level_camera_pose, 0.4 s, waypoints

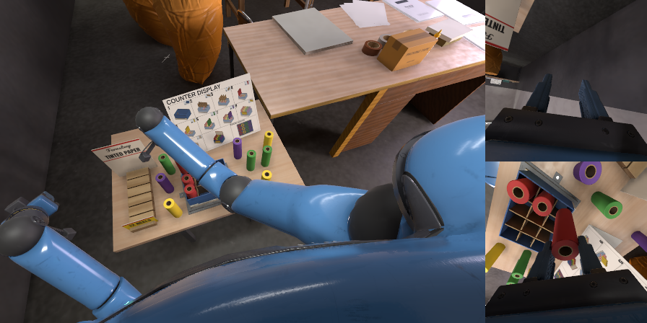R -242 660 426, 7 99 14, -90 0 44, 40. L -581 566 197, -62 60 50, -63 0 -78, 47. Base. Camera 1755, 0 86 51, 100 0 0
R440665357507599514410500544040 L355641299438560550437500422047 B500500500

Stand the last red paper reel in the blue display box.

R441669355507599514410500544031
